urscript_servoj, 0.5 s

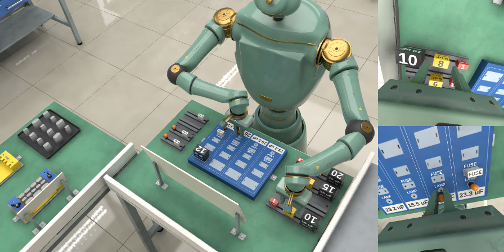R joints 84 17 -93 112 108 -107 134, 369 -14 63, 0 0 -100, -6 -100 0, 13. L joints 74 41 -63 73 109 -115 62, 578 321 78, -1 -1 -100, -5 -100 1, 53. Torso joints 292. Base. Camera 1229 506 1333, -47 -44 -76, -57 81 -12
servoj([1.4592, 0.2923, -1.6289, 1.9597, 1.8776, -1.8703, 2.3321]) # right
rq_move(224) # right
servoj([1.2962, 0.7242, -1.0995, 1.2813, 1.8958, -2.0111, 1.0865]) # left
rq_move(132) # left
set_torso([0.292])
set_base([0.000, 0.000, 0.0000])

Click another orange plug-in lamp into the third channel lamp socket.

servoj([1.4611, 0.2900, -1.6287, 1.9584, 1.8799, -1.8705, 2.3323]) # right
rq_move(255) # right
servoj([1.2925, 0.7287, -1.0991, 1.2826, 1.8891, -2.0065, 1.0825]) # left
set_base([0.000, 0.000, 0.0001])
